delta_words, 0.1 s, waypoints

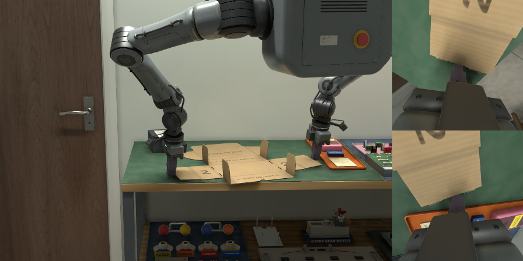R 456 590 2063, -6 97 23, -24 -24 94, 0. L -89 591 1878, -8 97 22, 34 24 -91, 0. Base. Camera 610, 0 23 97, 100 0 0

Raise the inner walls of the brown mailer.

R left 6 up 17 near 4 tipaway 1 cw 3 tipleft 2 L right 7 up 18 away 1 tipaway 2 ccw 3 tipright 1 open 1 B500500501
